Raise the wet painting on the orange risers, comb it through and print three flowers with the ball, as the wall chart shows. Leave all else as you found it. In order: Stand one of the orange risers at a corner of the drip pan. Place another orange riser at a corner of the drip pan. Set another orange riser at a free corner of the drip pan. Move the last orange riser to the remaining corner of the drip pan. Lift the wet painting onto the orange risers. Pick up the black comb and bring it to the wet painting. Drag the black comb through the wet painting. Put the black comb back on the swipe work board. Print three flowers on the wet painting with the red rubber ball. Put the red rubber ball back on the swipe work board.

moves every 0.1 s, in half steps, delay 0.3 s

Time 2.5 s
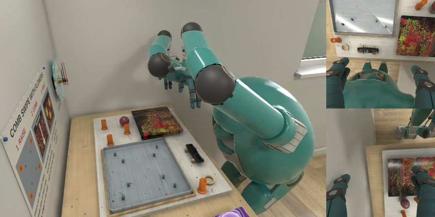C528 R502611537500600501530501405126t500425646i512574647m488574647e498566463 L525591444500600500470500595126t500575645i512426647m488426647e533551373

hold
R500496500 L500496500
R500486500e493502504 L500486500e493498504
R500474500e489498508 L503472501e489490506
R500462500e490484507 L501462502e494478506
R503452501499500503500e496474509 L501452502499500503500e498468505
R503444501e500468509 L503444501e502464508
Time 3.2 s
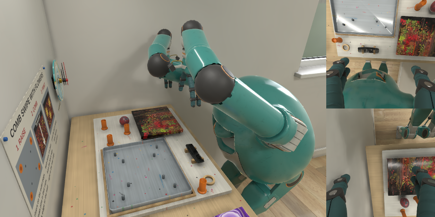C528 R502607537500600501530501405126t500425646i512574647m488574647e497565464 L525587444500600500470500595126t500575645i512426647m488426647e532549373

R500448500e501468506 L502450499e503464505
R500456500e505468504 L500456500e505462504
R500460500e506466503 L500458500e506460503
R500456500e508464502 L503454501e508458502
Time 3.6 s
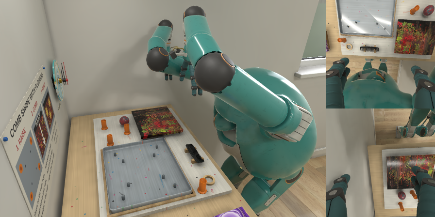C528 R503595537499600501530501405126t500425646i512574647m488574647e497559466 L526576445498600500470500595126t500575645i512426647m488426647e532542375

R502454499e511462503 L503454501e511456503
R503458501499500503500e511464503 L501458502499500503500e513456502
R501456502e514464504 L500458500e514456501
R505446502499500503500e521450505 L503456501e517454502
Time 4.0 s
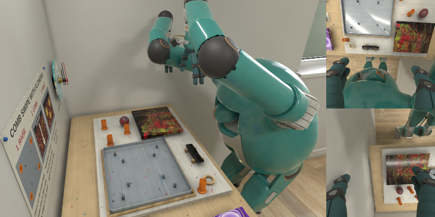C528 R503585537499600501530501405126t500425646i512574647m488574647e498551466 L526565445498600500470500595126t500575645i512426647m488426647e534532375

R514432504498500508500e530428509 L500458500e520456503
R519430506496500514500e533422511 L500464500e520462503
R524430507495500516500e539418513 L500468500e520468503
R523438508494500514500e543424513 L496476500501500497500e522474502
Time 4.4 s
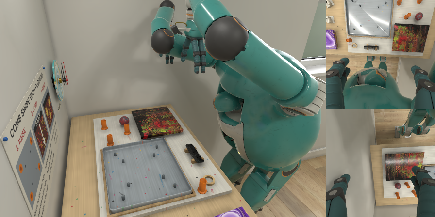C528 R504573538495600499530501405126t500425646i512574647m488574647e503539467 L526555445497600499470500595126t500575645i512426647m488426647e538522376

R517460507496500509500e538446507 L492488498e519484501
L492502498501500497500
L495508498501500497500
R497500499
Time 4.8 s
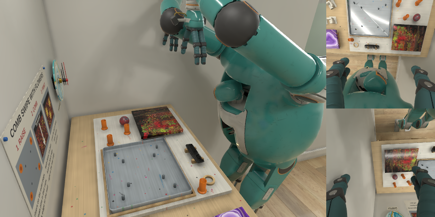C528 R509560539484599496530501405126t500425646i512574647m488574647e512523470 L526550445498600499470500595126t500575645i512426647m488426647e542516377

hold
hold
E503503
E521517
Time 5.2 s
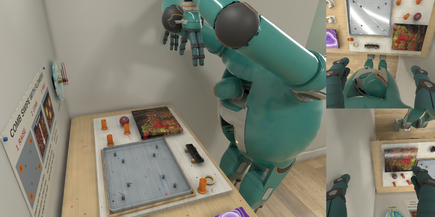C528 R508560539485599496530501405126t500425646i512574647m488574647e512523470 L525551444500600500470500595126t500575645i512426647m488426647e542517376

E548540
E572560
E579566
E563553
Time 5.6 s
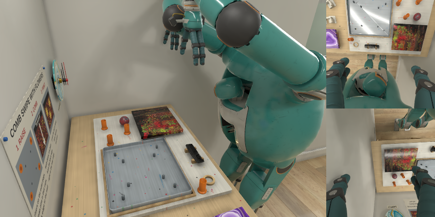C528 R509560539485599496530501405126t500425646i512574647m488574647e512523470 L525551444500600500470500595126t500575645i512426647m488426647e542517376

hold
hold
L500500500
hold
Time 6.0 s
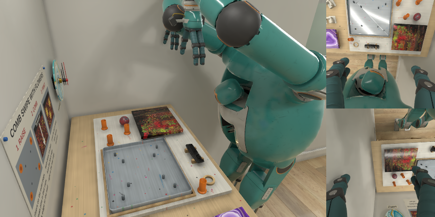C528 R509560539485599496530501405126t500425646i512574647m488574647e512523470 L525551444500600500470500595126t500575645i512426647m488426647e542517376

hold
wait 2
Re496506502
Re487518508
hold
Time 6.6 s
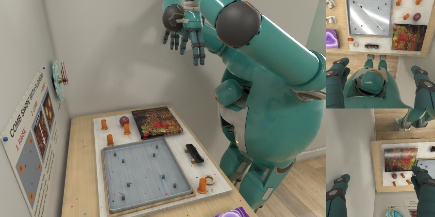C528 R509560539485599496530501405126t500425646i512574647m488574647e512523470 L525551444500600500470500595126t500575645i512426647m488426647e542517376

Re492510503
hold
hold
hold
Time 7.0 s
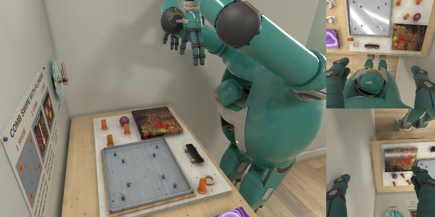C528 R509560539485599496530501405126t500425646i512574647m488574647e510526471 L525551444500600500470500595126t500575645i512426647m488426647e542517376

hold
B500501500
B499503499
B499504498
B499505498
B499506498
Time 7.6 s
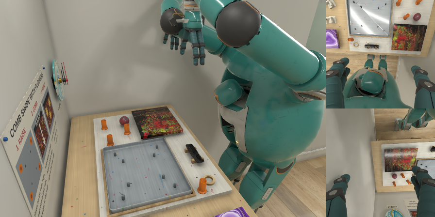C528 R509560539485599496530501405126t500425646i512574647m488574647e510526471 L525551444500600500470500595126t500575645i512426647m488426647e542517376

B499507498
B499507497
B498508497
B498509497
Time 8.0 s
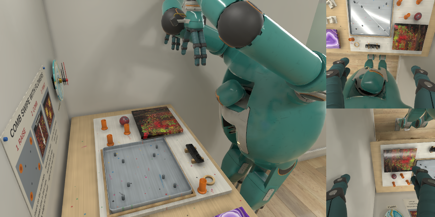C528 R511560537485599496530501404126t500425646i512574647m488574647e512526469 L526551443500600500470500595126t500575645i512426647m488426647e543517374

B498510497
B498510497
B498510496
B498510496
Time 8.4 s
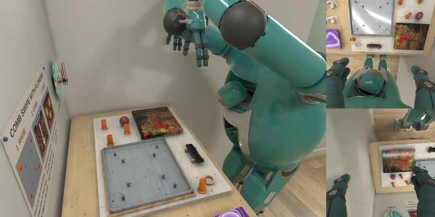C528 R513560535485599496529501404126t500425646i512574647m488574647e514526466 L528551440500600500471500596126t500575645i512426647m488426647e544517371

B498510496
B498510497
B498510497
B498509497
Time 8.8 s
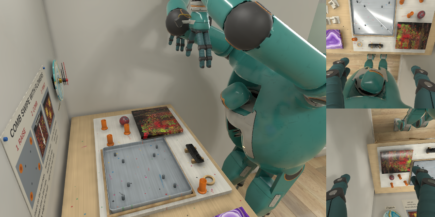C528 R516560532484599496528501404126t500425646i512574647m488574647e516526463 L530551437500600500472500596126t500575645i512426647m488426647e545517368

B499508497
B499508497
B498508497
B498507498
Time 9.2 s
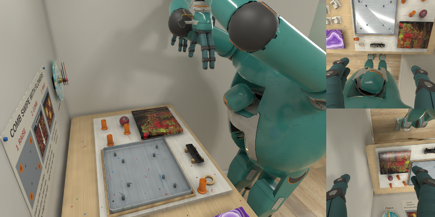C528 R519560529484599497527501404126t500425646i512574647m488574647e518526460 L532551433500600500473500596126t500575645i512426647m488426647e546517365

B499505498
B499504498
B500504499
hold
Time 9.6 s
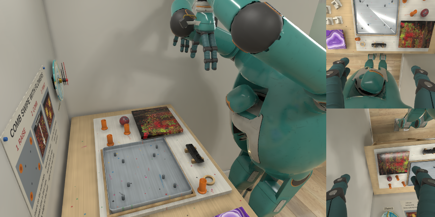C528 R521560527484599497526501403126t500425646i512574647m488574647e519526459 L533551431500600500474500597126t500575645i512426647m488426647e547517363

B500501499
hold
R500500502
hold
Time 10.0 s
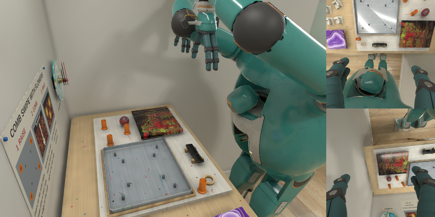C528 R522560525484599497526501403126t500425646i512574647m488574647e520526458 L534551430500600500474500597126t500575645i512426647m488426647e547517361

hold
hold
hold
hold
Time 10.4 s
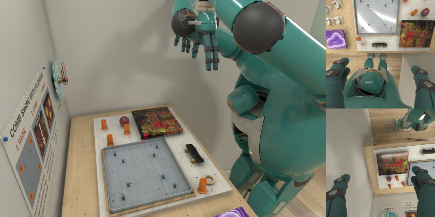C528 R522560526484599497525501403126t500425646i512574647m488574647e520526458 L534551430500600500474500597126t500575645i512426647m488426647e547517362

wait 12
E502501
E511510
E523522
E526527
hold
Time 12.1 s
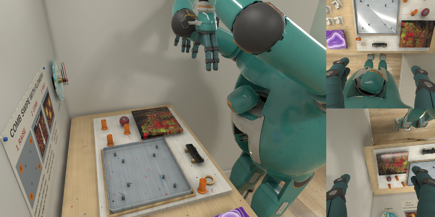C528 R522560526484599497525501403126t500425646i512574647m488574647e520526458 L534551430500600500474500597126t500575645i512426647m488426647e547517362

hold
hold
hold
hold
